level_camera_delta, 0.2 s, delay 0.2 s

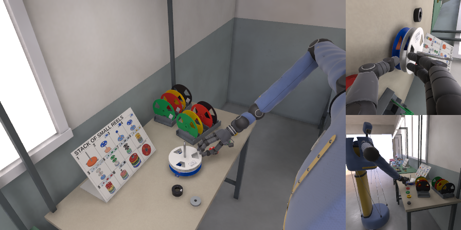R 124 972 1003, -81 52 -28, -50 -85 -17, 19, tips 0 -21 177, 15 19 178, -15 20 178. Base. Camera 1040, -3 58 81, 100 4 0

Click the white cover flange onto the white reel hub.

R515475505525479495506t500497500i500503501m500503500 B500500500
